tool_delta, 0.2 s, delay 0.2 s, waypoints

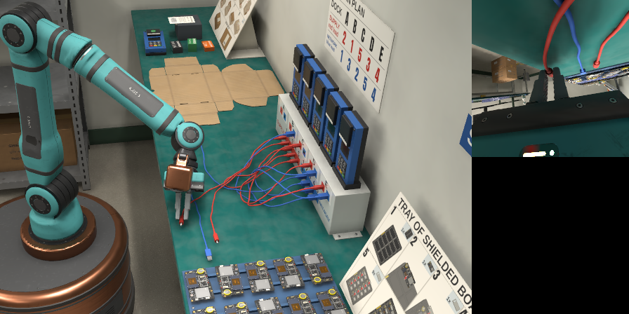R -116 1071 1243, -3 67 -74, 100 0 -4, 12. Base. Camera 1098, 2 57 82, 100 -3 0

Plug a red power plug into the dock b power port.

R471521427478500481488 B500500500
